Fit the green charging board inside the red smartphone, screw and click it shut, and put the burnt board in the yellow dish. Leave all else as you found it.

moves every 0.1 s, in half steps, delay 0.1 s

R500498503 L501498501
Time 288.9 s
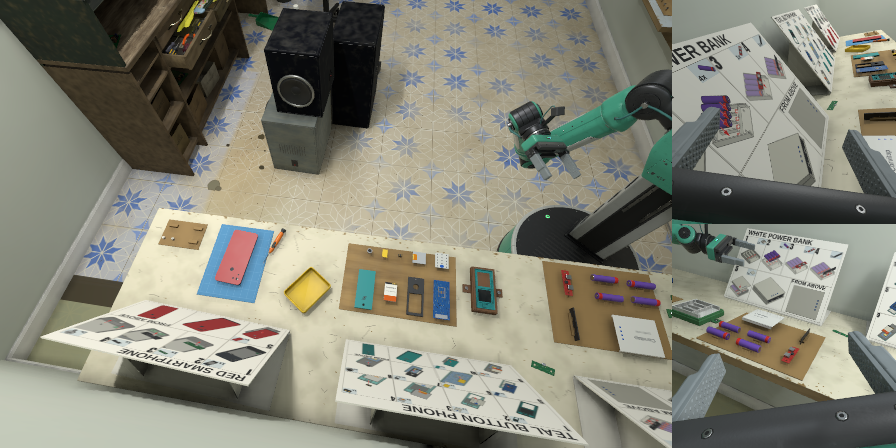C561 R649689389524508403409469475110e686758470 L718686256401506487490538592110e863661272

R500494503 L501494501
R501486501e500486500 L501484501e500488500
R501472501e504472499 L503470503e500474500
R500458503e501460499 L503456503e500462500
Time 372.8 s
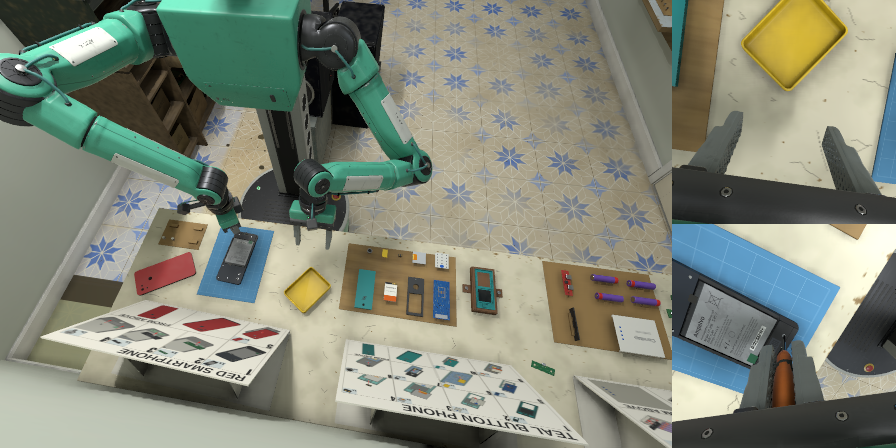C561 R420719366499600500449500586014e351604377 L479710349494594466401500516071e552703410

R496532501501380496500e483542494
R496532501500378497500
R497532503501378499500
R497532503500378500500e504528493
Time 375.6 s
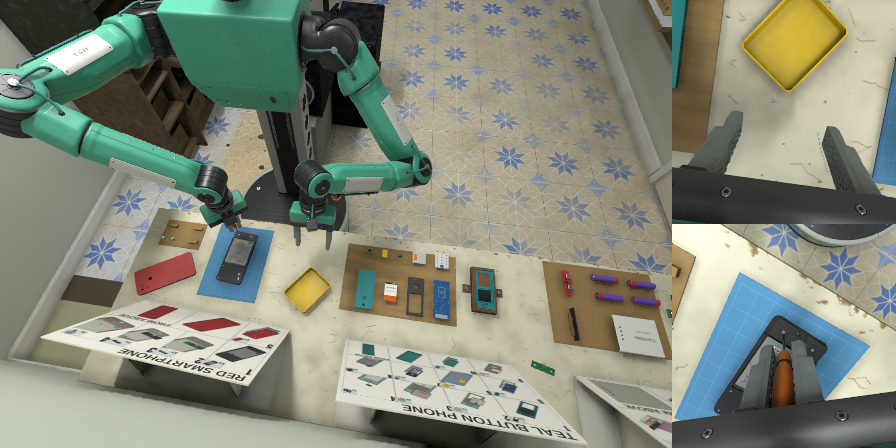C561 R420718366499600500595501532014e346610377 L480710348494594466401500516071e552704410

R500498500500622500500
R499500501499620501500
R499500501499620501500e506492500
R499500501499622499500
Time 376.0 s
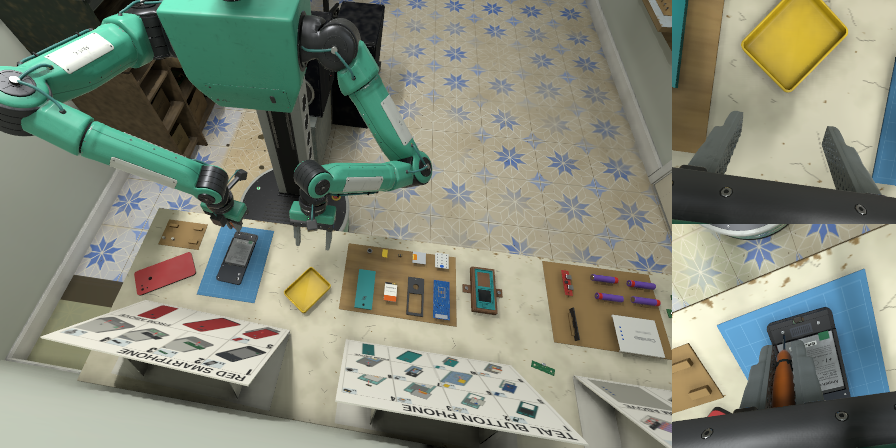C561 R420718366499600500590501456014e347608377 L479710348494594466401500516071e552704410

R497498500499622499500
R497500500499620501500e510494499
R499500501499620501500
R499500501499620501500e514486500
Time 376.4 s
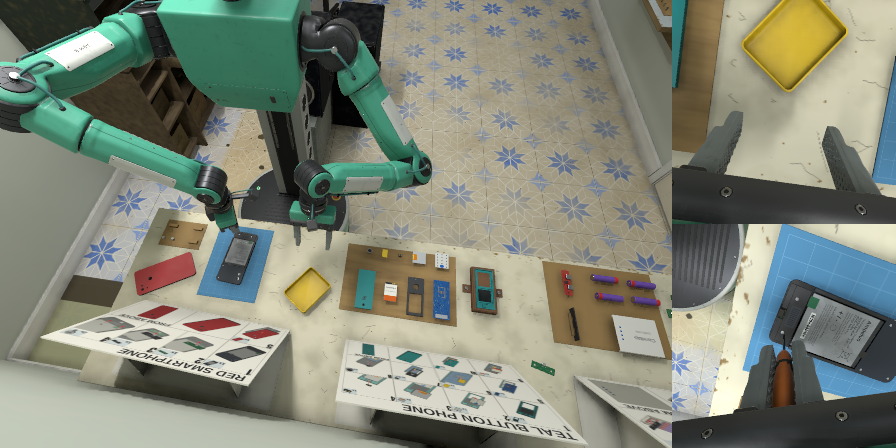C561 R420718365499600500512500401014e349606378 L479710348494594466401500516071e552703410

R497498503500622500500
R497498503500622500500
R497500503500620500500
R496500501499620501500e493512499
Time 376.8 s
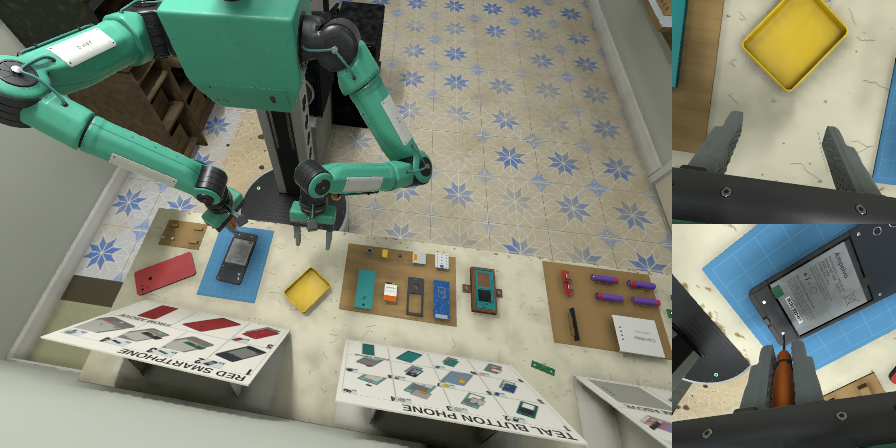C561 R420718366500600500438500422014e350603378 L479710348494594466401500516071e552704410

R496498501499620501500
R497498503499622501500
R499498504499620501500
R499500504500620500500
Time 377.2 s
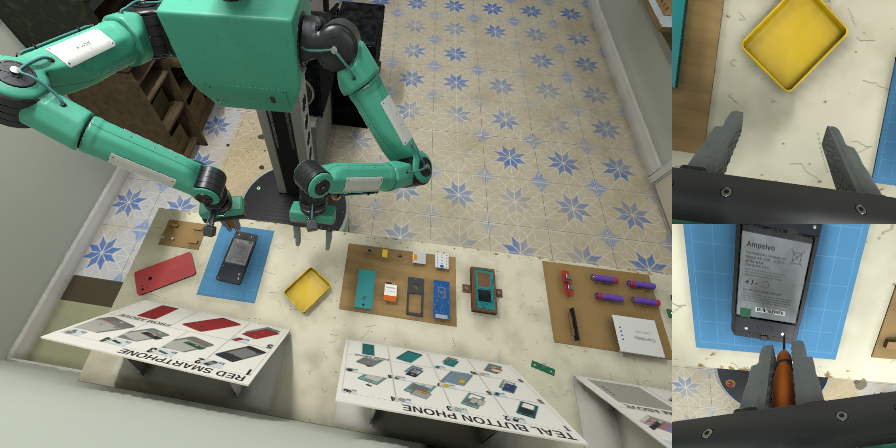C561 R420718365500600500400500498014e350603378 L479710348494594466401500516071e552704410

R499500504500620500500e490512499
R499498504500620500500
R497498503499610501500
R500498503499568501500
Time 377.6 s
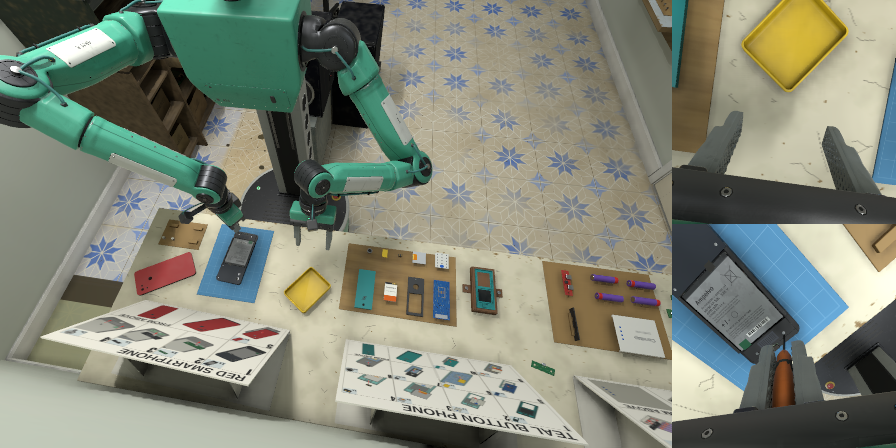C561 R420718366500600500435500576014e349604378 L479710348494594466401500516071e552704410

R500500503500524500500
hold
hold
R499498501500500500500
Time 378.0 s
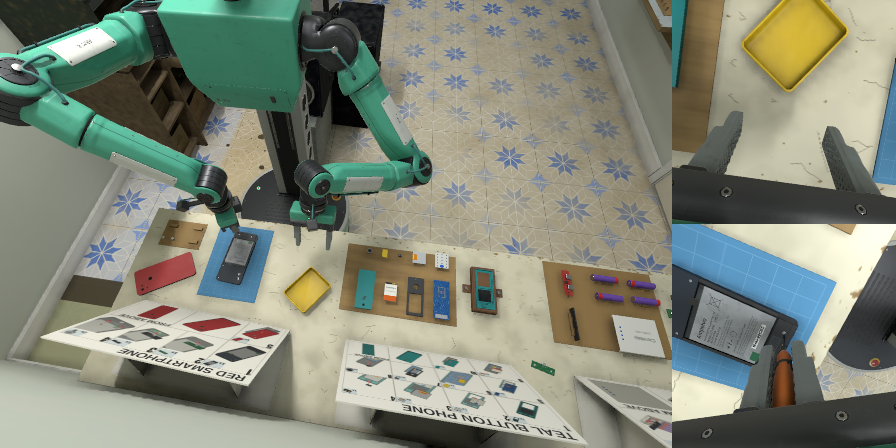C561 R420718366500600500461500592014e350603378 L479710348494594466401500516071e552704410

hold
hold
R500504503
R500510503
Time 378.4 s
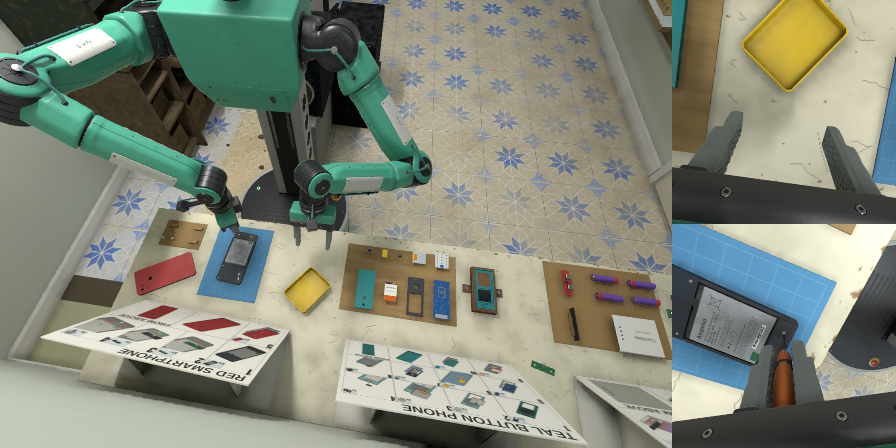C561 R420718366499600500461500592014e350603378 L479710348494594466401500516071e552704410

R499518501
R497522503500492500500
R496526501500452500500
R496530501501406499500
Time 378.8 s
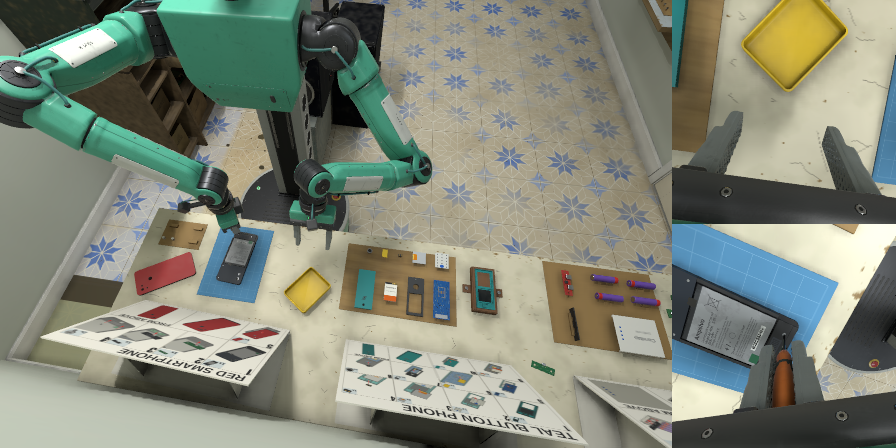C561 R420719366499600499455500590014e351604377 L479710349494594466401500516071e552703410

R496532501501384499500e493534493
R496532501501378499500e499528493
R496532501501378499500e499528493
R496532501500378500500e499528493
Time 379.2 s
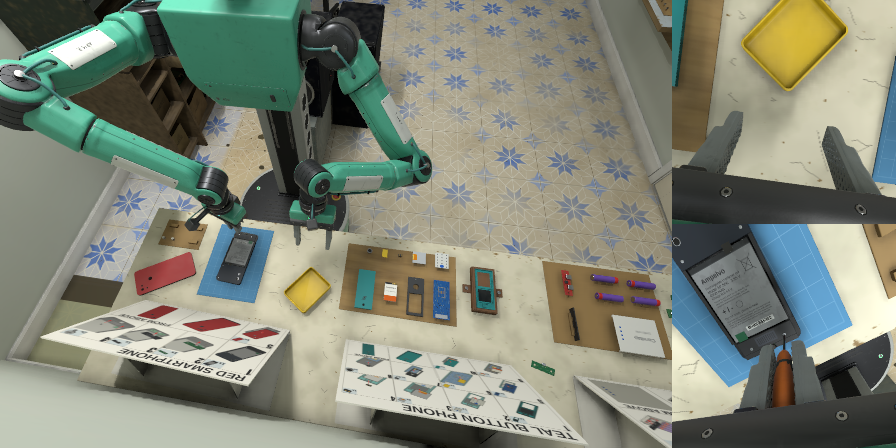C561 R420719366499600500404499527014e349607377 L479710349494594466401500516071e552703410

R496532501499378499500e497526494
R496532501500378497500e497526494
R496532501501378499500e499528493
R496532501500378500500e501526493
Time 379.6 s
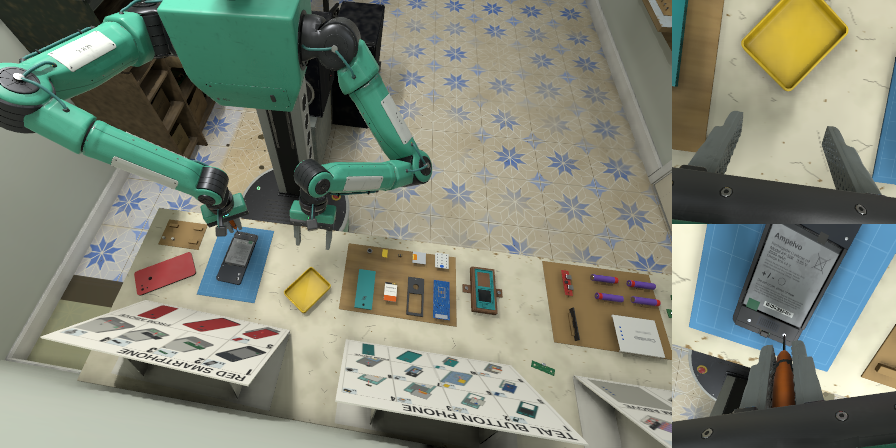C561 R420719366499600500412500452014e348608377 L479710349494594466401500516071e552704410

R496532501499378499500e500526494
R496532501500378497500e500526494
R496532501501378499500e500524494
R496532501500378500500e504528493
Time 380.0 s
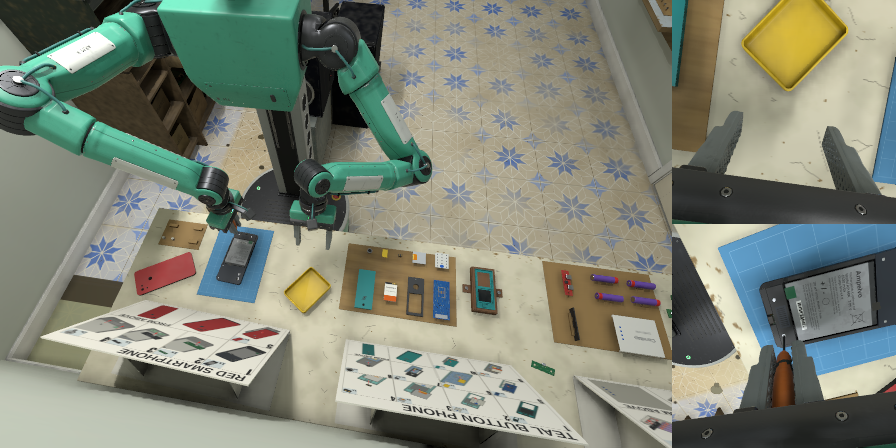C561 R420719366499600500482500402014e347609377 L479710349494594466401500516071e552704410

R496532501499378499500e500526494
R496532501500378497500e500524494
R496532501500378497500e503524494
R496532501499378499500e503522494
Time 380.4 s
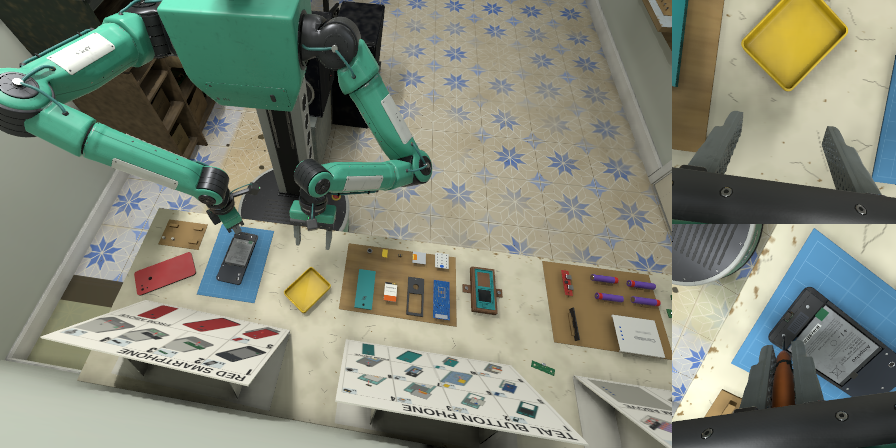C561 R420719366499600500573501432014e346611377 L479710349494594466401500516071e552703410

R496532501499378499500e503524494
R496532501499378499500e506524494
R496532501500378500500e503524494
R496532501501378499500e503524494
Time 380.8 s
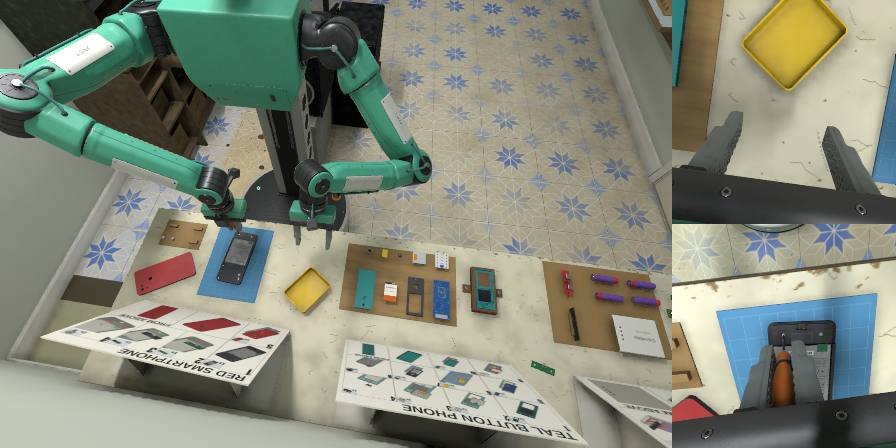C561 R420719366499600500600501502014e346611377 L479710349494594466401500516071e552703410

R496532501501380499500e503524494
R497528503500388497500e501520496
R497514503499426499500
R499498501500478500500
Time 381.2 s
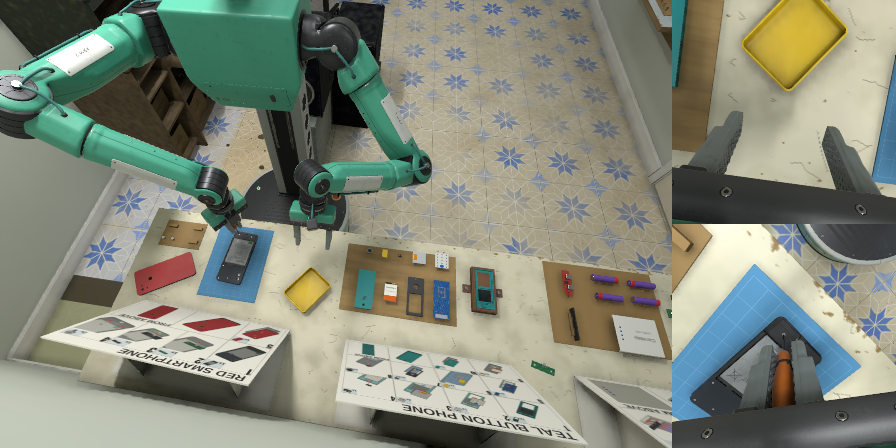C561 R420719366499600500564500577014e345611377 L479710349494594466401500516071e552704410

R499492501500544500500
R500488503499594501500
R501490504499616501500e508488500
R500496503500620500500e508488500
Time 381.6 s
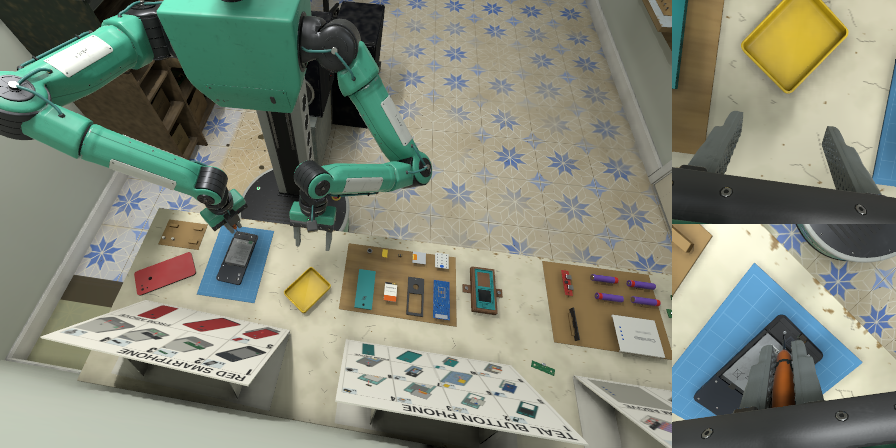C561 R420718366499600500585501552014e346609377 L479710348494594466401500516071e552704409

R499500501500620500500
R500500500499620501500
R500500500499620501500e510492499
R499498501499620501500
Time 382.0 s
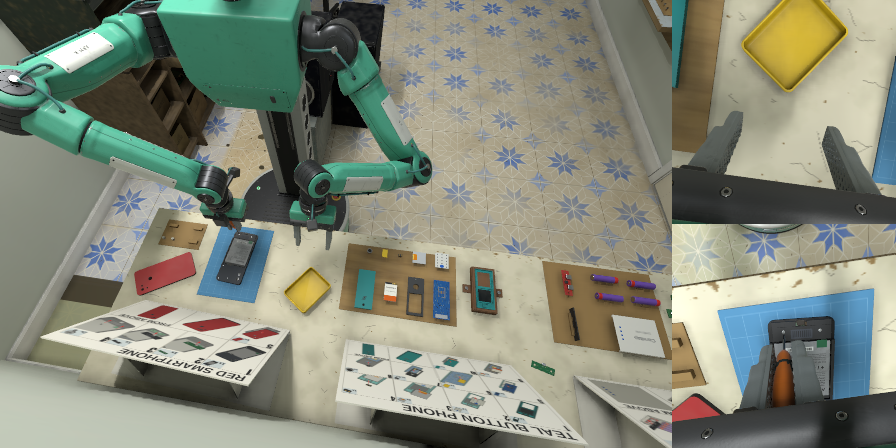C561 R420718366499600500594501467014e347607377 L479710348494594466401500516071e552704410

R497498503500622500500
R497500503499622499500e507492501
R497500500497620500500
R499500501499620501500
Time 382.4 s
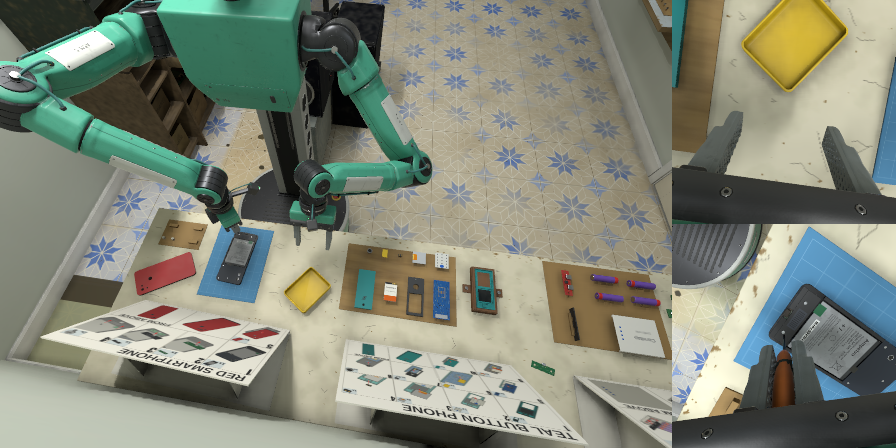C561 R420718366500600500543500410014e348606378 L479710348494594466401500516071e552704410

R499500501500620500500e511488500
R497500503500622500500
R497498503499622501500e496506499
R497498503499620501500
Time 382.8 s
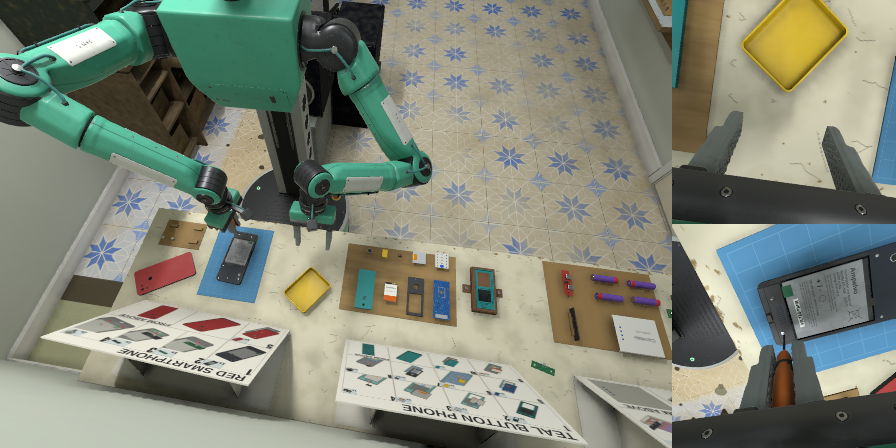C561 R420718366500600500458500409014e351602378 L479710348494594466401500516071e552703410

R496498501499620501500
R497500503500620500500
R499500504500622500500
R499498504499622501500e490514499
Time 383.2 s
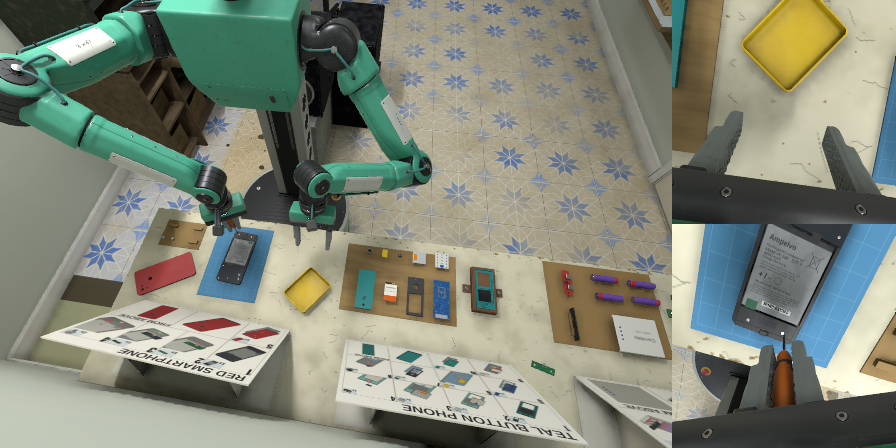C561 R420718366500600500403500476014e350602378 L479710348494594466401500516071e552703410

R499498501499620501500
R497500503500620500500
R500498503500620500500
R501498504501610501500
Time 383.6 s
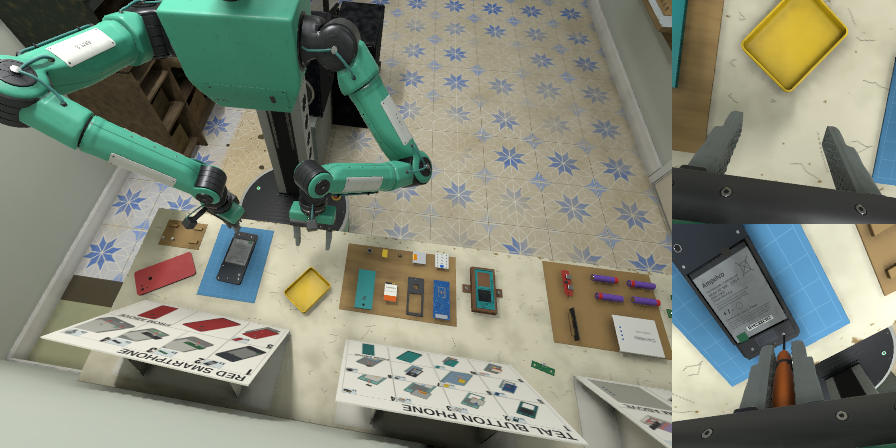C561 R420718366500600500427500569014e350603378 L479710348494594466401500516071e552704410

R500498503500568500500
R499500501499526501500
hold
R497500503500500500500
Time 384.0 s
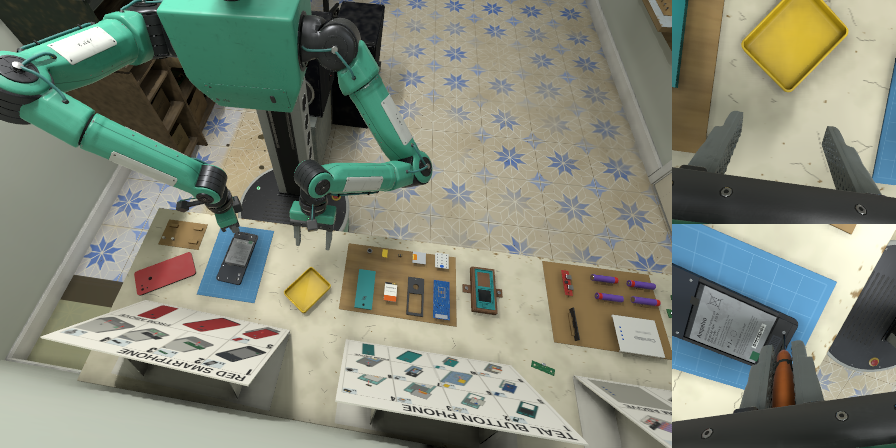C561 R420718366499600500461500592014e351602378 L479710348494594466401500516071e552704410

hold
hold
R500502503
R500508503
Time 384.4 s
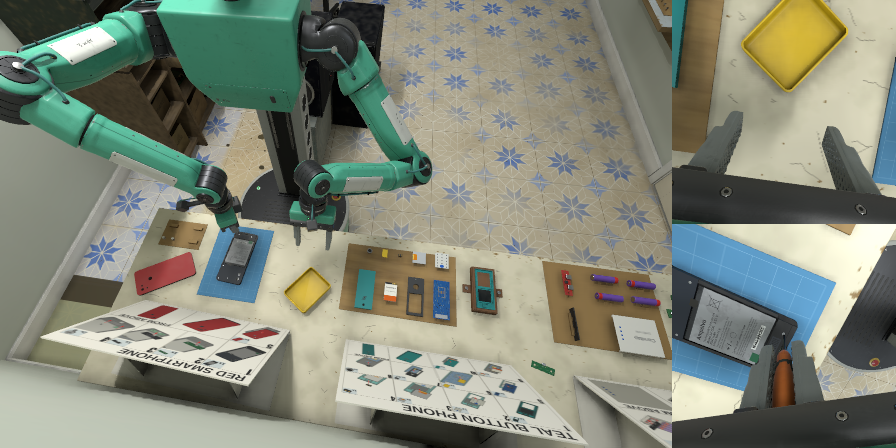C561 R420718366499600500461500592014e351602378 L479710348494594466401500516071e552704410

R500516503
R499522501500492500500
R499526501500450500500
R496530501500406497500e477554492
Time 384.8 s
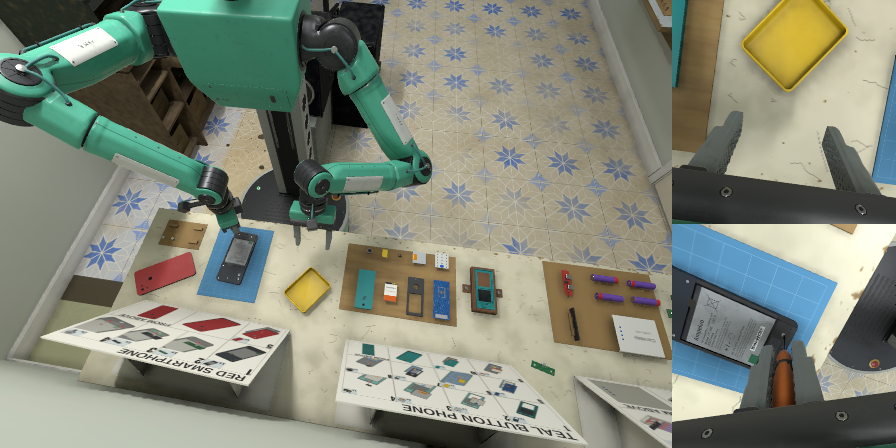C561 R420719366499600500456500590014e352604377 L479710349494594466401500516071e552703410

R496532501501384496500e470558493
R496532501503378497500
R496532501501378499500
R497532500501378499500
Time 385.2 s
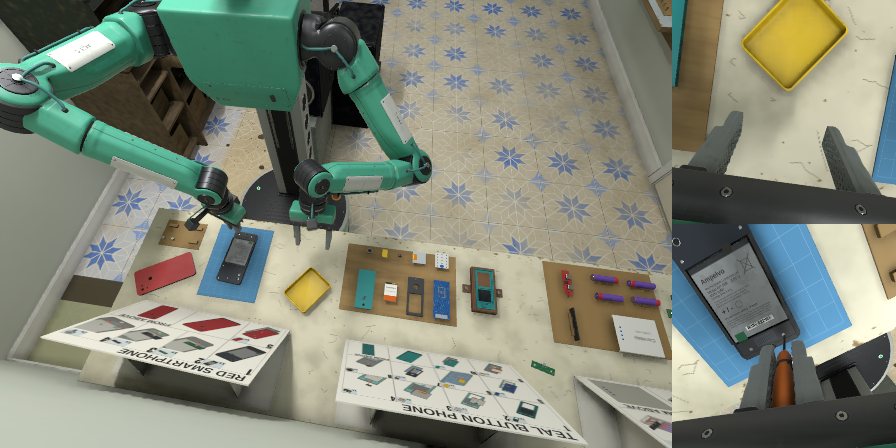C561 R420719366499600500407499538014e347608377 L479710349494594466401500516071e552704410

R497532500500378497500e503524494
R496532501500378497500
R497532503500378497500
R497532503499380499500e500524494
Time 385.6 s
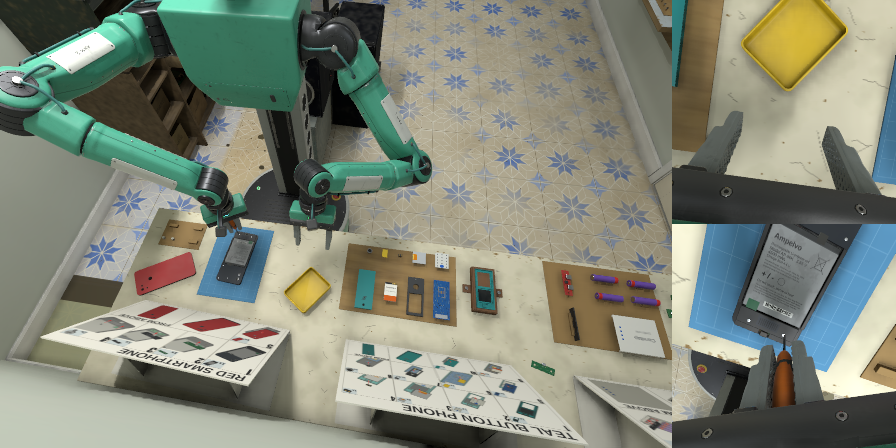C561 R420719366499600500412499452014e347610377 L479710349494594466401500516071e552704410

R497532503500380497500e503522494
R497532503501378499500e500524494
R497532503501378499500e500526494
R497532503500378500500e500524494
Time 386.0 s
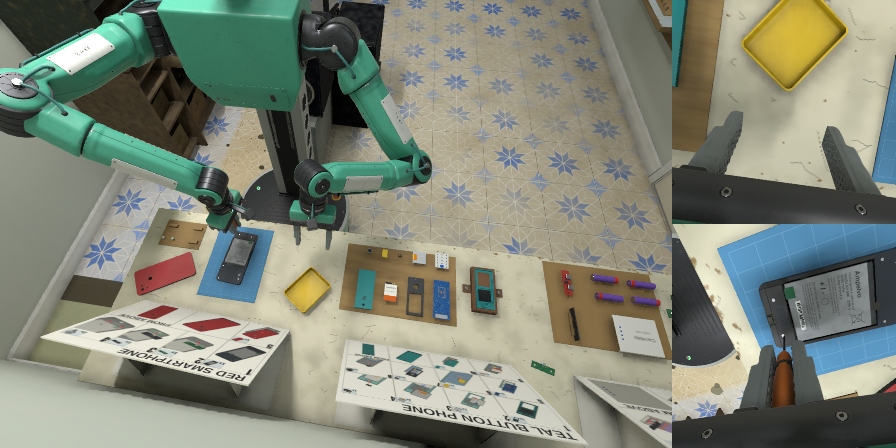C561 R420719366499600500493500400014e346611377 L479710349494594466401500516071e552704410

R497532503500378500500e500522494
R497532503501378499500e503522494
R496532501501378499500e503522494
R494532503500378497500e499522496
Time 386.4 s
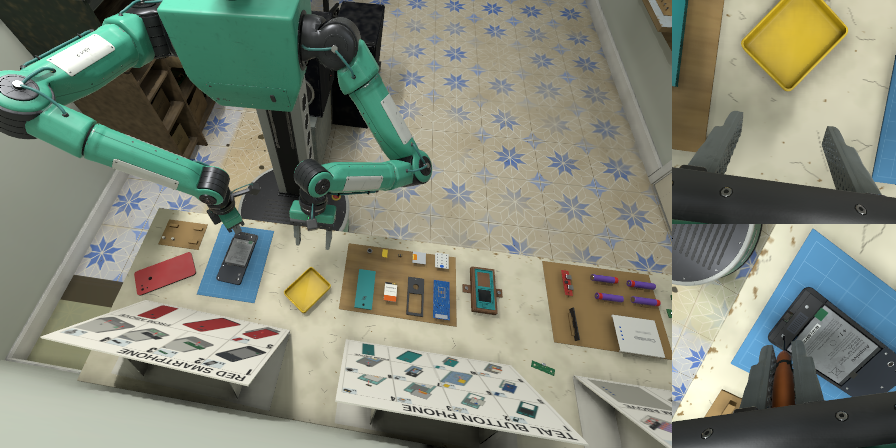C561 R421719366499600500565501424014e346612377 L479710349494594466401500516071e552704409

R494532503500378497500e499522496
R494532503499378499500e501520496
R496532501500378500500e503522494
R496532501500378500500e503522494
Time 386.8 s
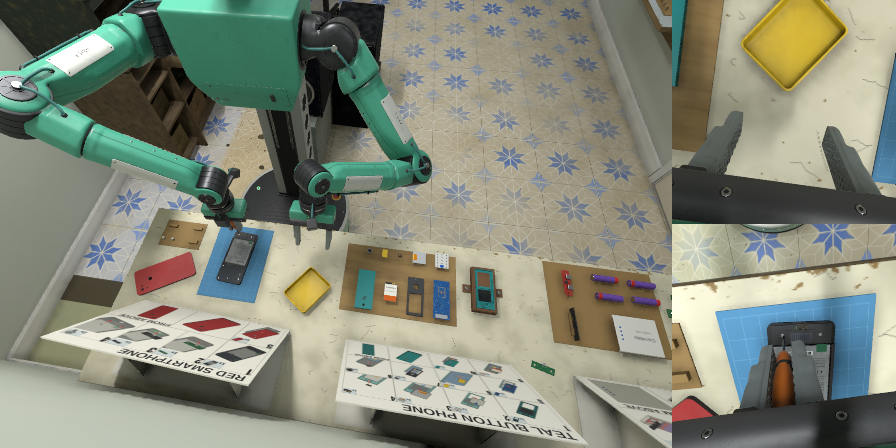C561 R420719366500600500600500502014e345612377 L479710349494594466401500516071e552704410

R496532501501378499500e503522494
R496528501500386497500e504518496
R496514501500428500500e499508499
R497498503500472500500e496500501
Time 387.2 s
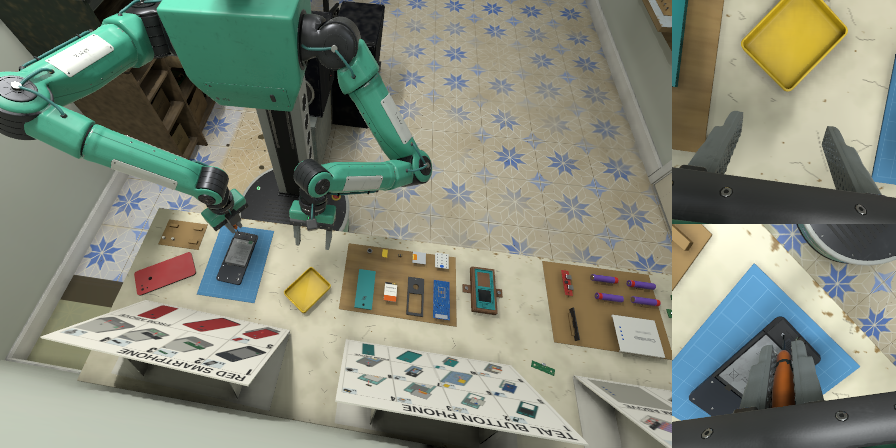C561 R420719366500600500563500578014e345612377 L479710348494594466401500516071e552704410

R499492501
R499488501
R499490504
hold
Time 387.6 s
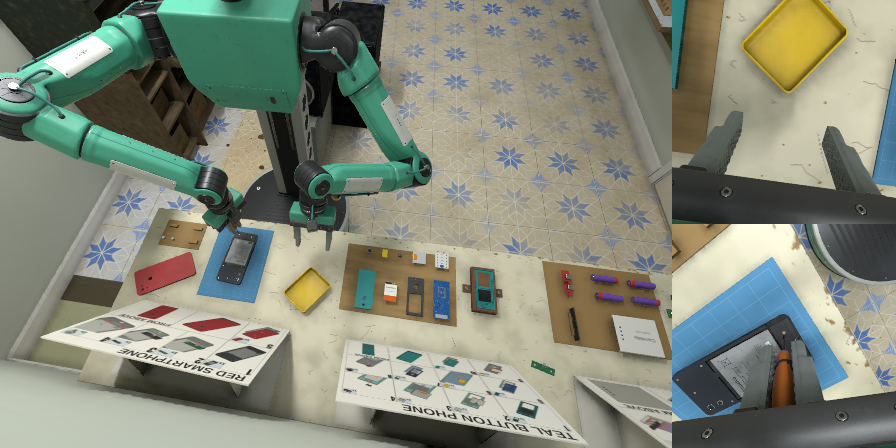C561 R420718366499600500553500585014e344611377 L479710348494594466401500515071e552704409

hold
hold
hold
R497490503500504500500
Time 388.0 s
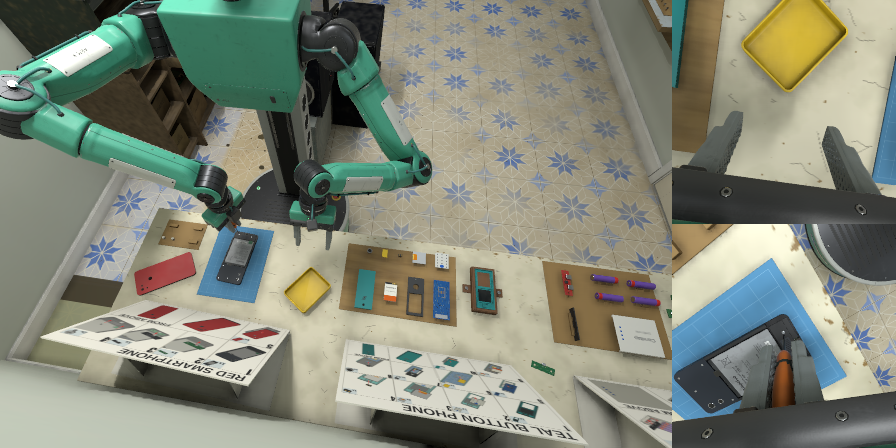C561 R420718366499600500553500585014e344611377 L479710348494594466401500516071e552704410

R493482504499512499500
R483474503496532499500
R472472503496554499500
R460476503494578497500e466474520
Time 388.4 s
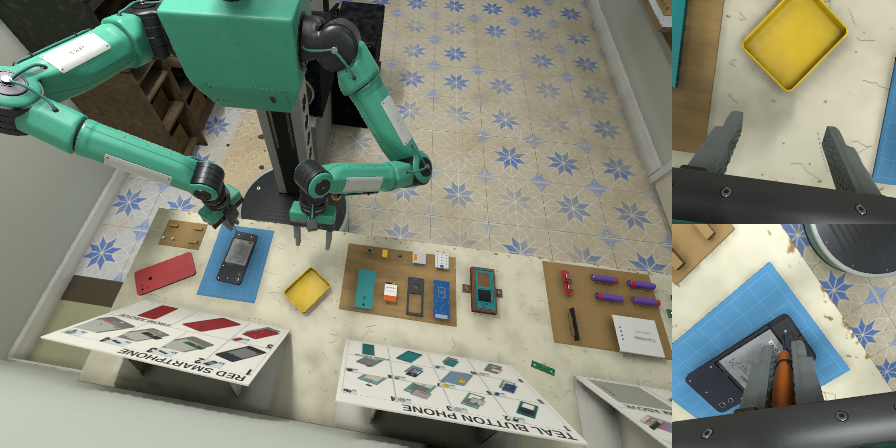C561 R418714366500600498567501575014e340607380 L479710348494594466401500516071e552704410

R453484504493596496500e461476523
R449486503491606494500e458480526 L494500503e501494493
R448488505493608493500e453486527 L489502506501500499500e504488484
R448488505491608492500e452490529 L470506510504502499500e498480470
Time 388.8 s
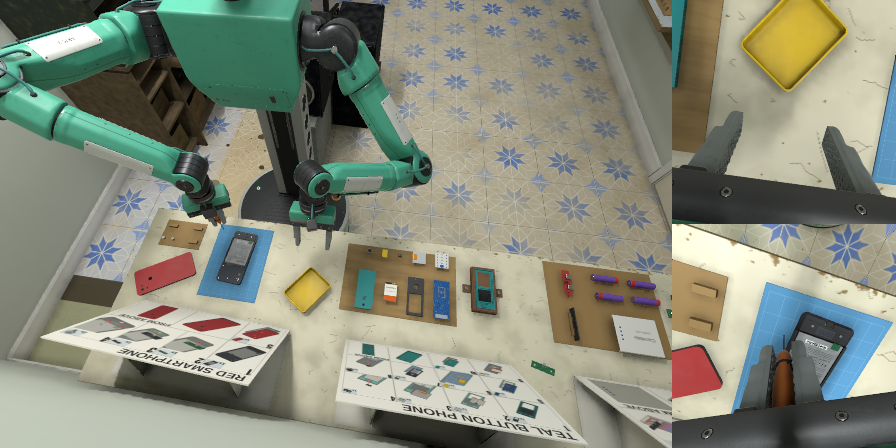C561 R409710366501600493597501523014e334603384 L479710348494594466401500516071e552703409

R448490505493608490500e451496530 L449512517510502499500e487476453
R448488505493608487500e449498531 L422520527514502497500e466476435
R449488503491608486500e435522534 L401526534517504497500e446476424
R449488503491608486500e427542537 L390528537520504497500e434470415
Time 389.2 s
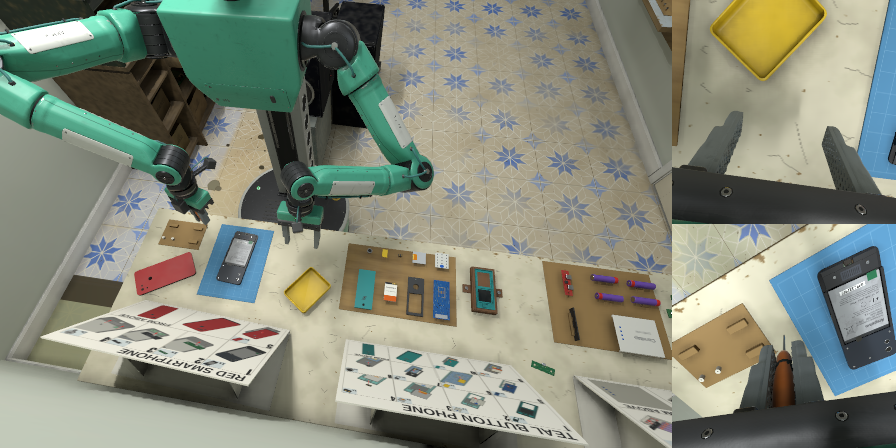C561 R397707367501599486579490439014e319603392 L466714352496596474401500517071e546697396

R448490505493608484500e432538540 L386530539521504496500e427462411
R448488505491606483500e442524541 L386530539521504496500e419454411
R451488505490606482500e446520543 L388530539520504497500e415448418
R452488503490608479500e448522544 L398526537520502497500e415452433
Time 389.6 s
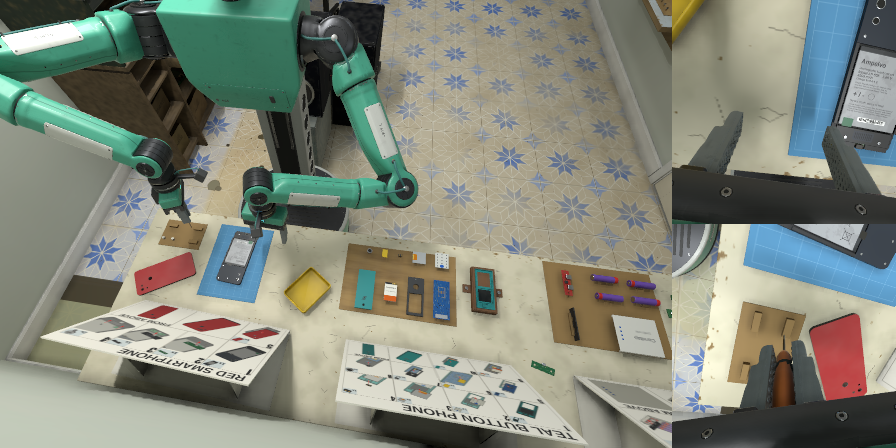C561 R386705367500598479510479403014e305609401 L442721360498599488402501520071e529688377

R452488503491606477500e449524546 L412522532517502497500e418478458
R452488503490606476500e452528548 L435516523511502500500e436500482
R452488503490606476500e455526548 L459510516507502501500
R452488503490606473500e458528551 L483504509
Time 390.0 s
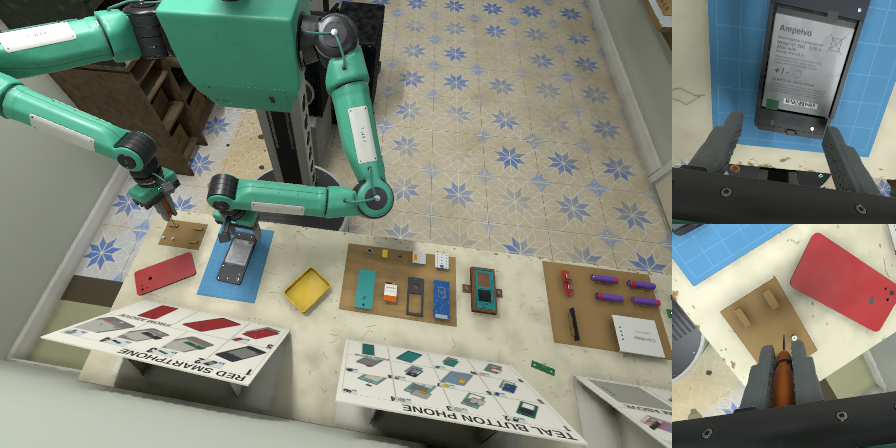C561 R375703367499596473435479427014e295614412 L425725365500600498402501521071e516686371

R455488503490602473500e462530550 L496500504
R458490503490594476500e468528544
R463490503491582477500e476522538
R475492503491560483500
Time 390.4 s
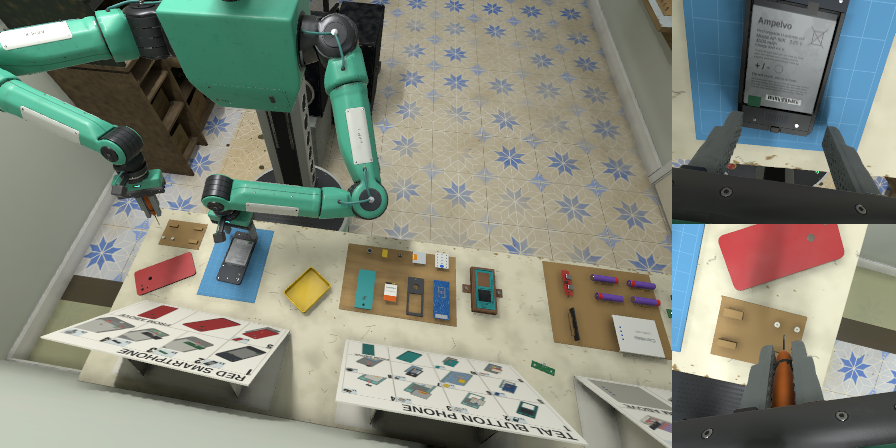C561 R366701368496595468402490482014e288619420 L423726366500600499402500522071e515686371

R486496503494538489500
R494496500499518496500
hold
hold
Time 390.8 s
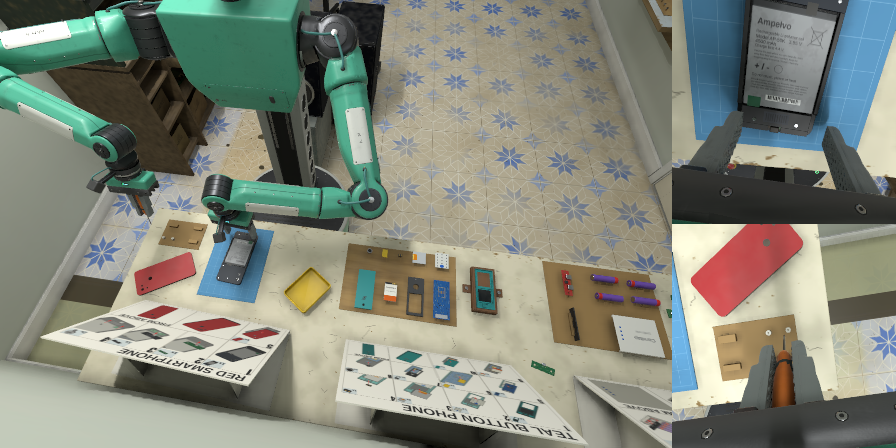C561 R362700368495594466401500514014e285621425 L423726366500600499402500522071e515686371

hold
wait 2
R503498503 L504500501
R506498503 L506500500
hold
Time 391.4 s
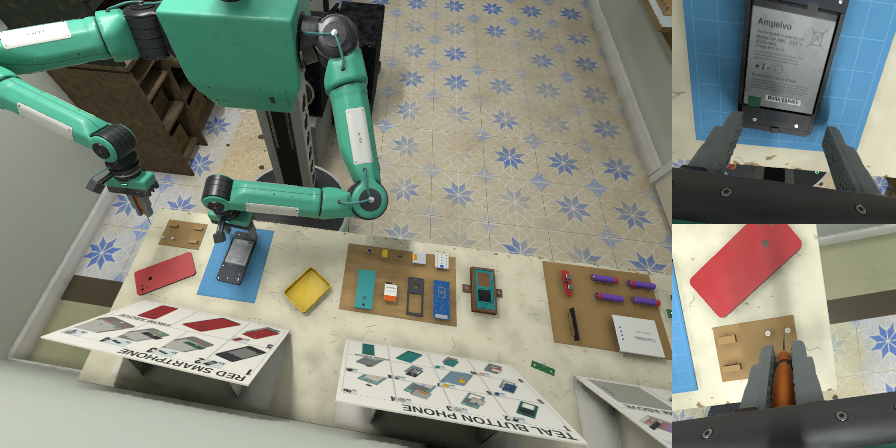C561 R362700368495594466401499514014e285621424 L423726365500600499402500522071e515686371

hold
hold
L506504503
L509512503
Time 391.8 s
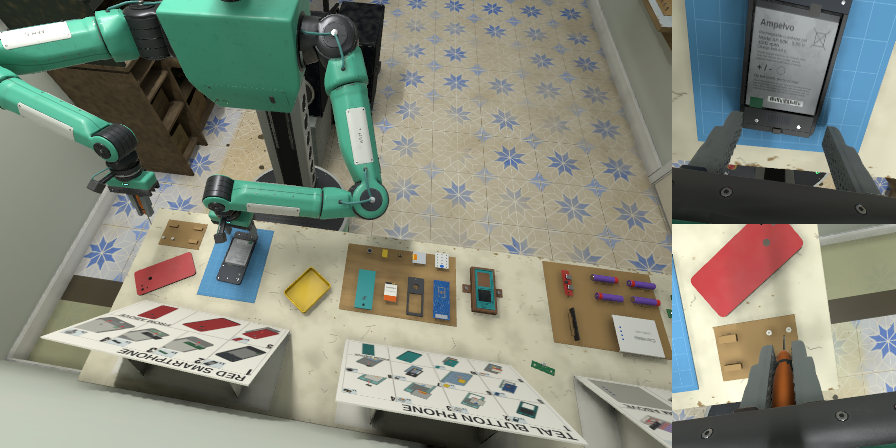C561 R362700368495594466401499514014e285621424 L424726365500600499402500522071e516686371

L509518503503500500500
L507518501
L504514501500500500500
L503506503
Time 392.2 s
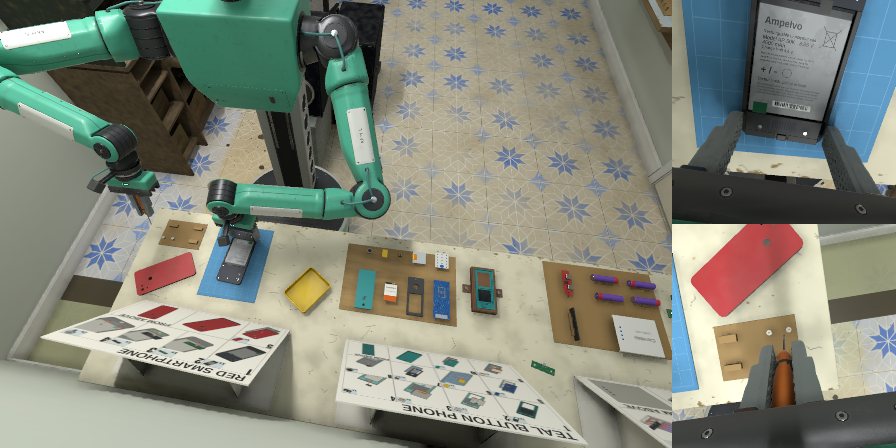C561 R362700368495594466401499514014e285621424 L425730365500600500402500522071e517688373

L503502503
hold
hold
L501500501500500500495
hold
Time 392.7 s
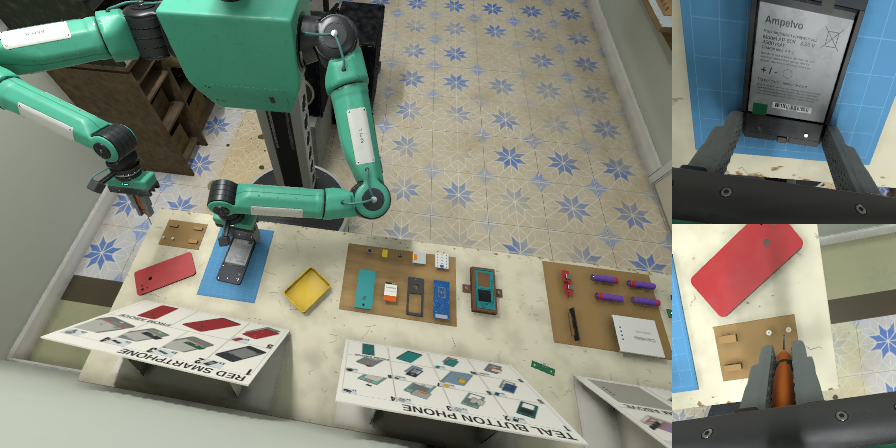C561 R362700368495594466401499514014e285621424 L425730366500600500402500522071e517688373

L501500501500500500495
hold
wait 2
L501500501503500500495
L501500501507500499500
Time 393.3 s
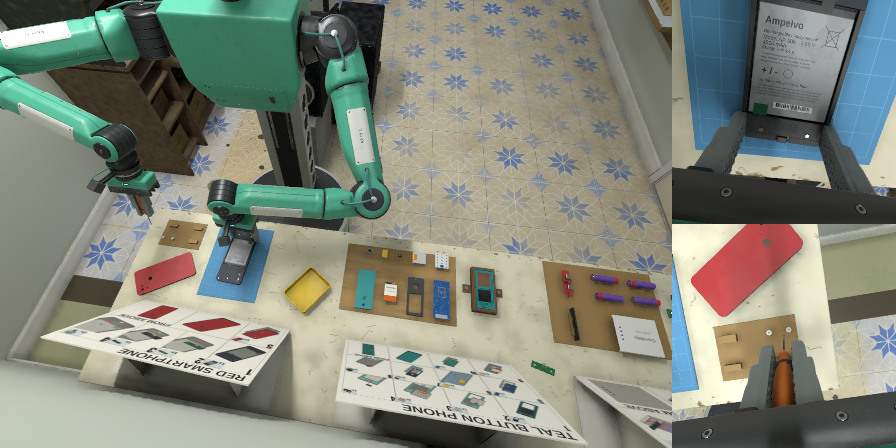C561 R362700368495594466401499514014e285621424 L425730366500600500402500522065e517688373

L501498501511500497500
L501498501514500497500
L501498501514500497500
L501498501511500497500e493488493
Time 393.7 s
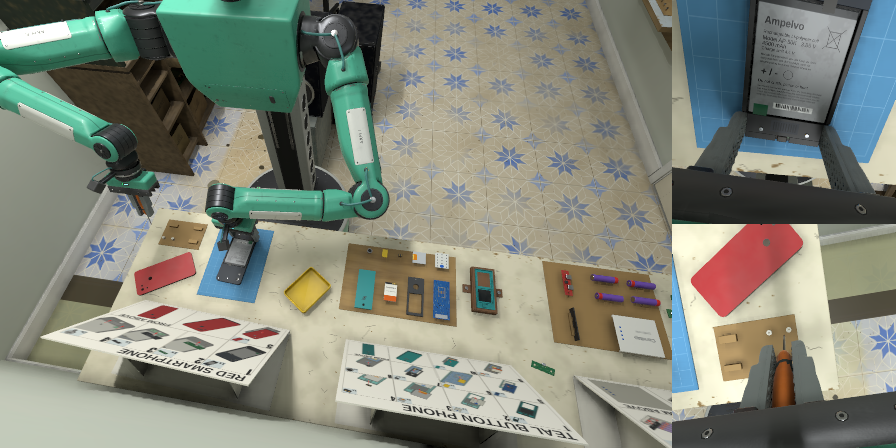C561 R362700368495594466401499514014e285621424 L425730366502600509402500522065e515688372

L501500501507500499500
hold
hold
hold
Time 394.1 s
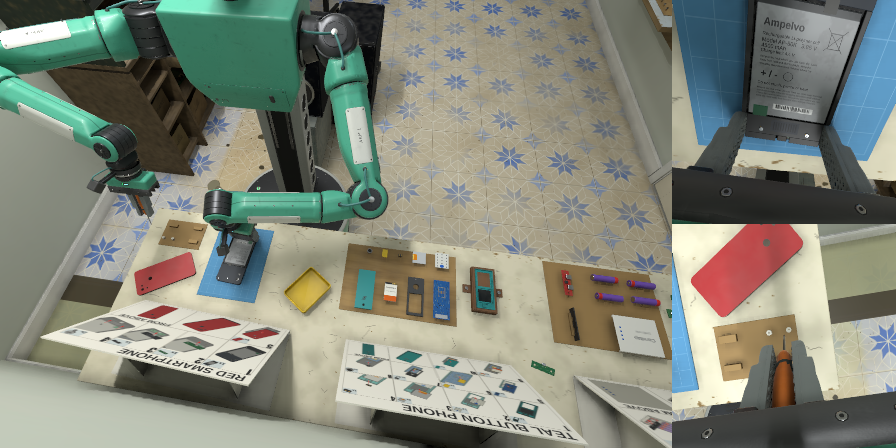C561 R362700368495594466401499514014e285621424 L425730366503599513402500522065e515686371

L501496501
L503492503
L504484504493500501500
L504478507486500503500
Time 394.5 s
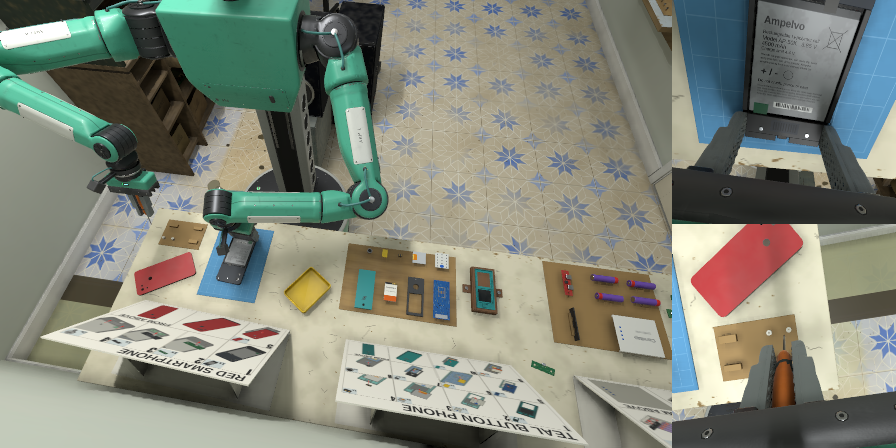C561 R362700368495594466401499514014e285621424 L425729366503599513402500522065e515686371

L503478508482500504500
L503484508482500504500
L503490506
hold
